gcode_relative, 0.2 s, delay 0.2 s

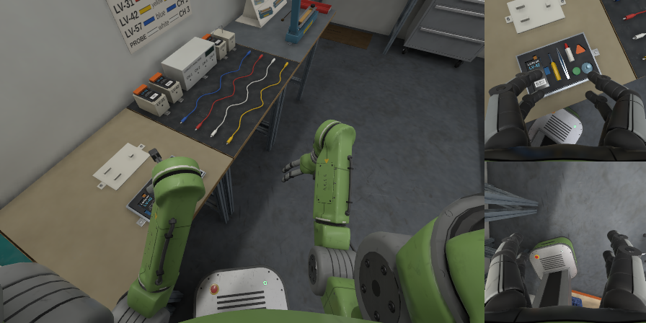R 430 -267 -3, 9 2 -100, -25 -97 -4, 126, tips 18 -74 147, 18 74 147, -18 74 147, -18 -74 147. L 386 158 127, 46 30 -84, 54 -84 0, 68, tips 18 41 145, 18 -43 145, -18 -43 145, -18 43 145. Base. Camera 100 -8 656, 54 -6 -84, -10 -99 0

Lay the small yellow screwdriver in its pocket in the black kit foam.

T2 G91 G1 X-5.1 Y-7.5 Z0.4 A-0.2 B0.1 C-0.5 S70.0
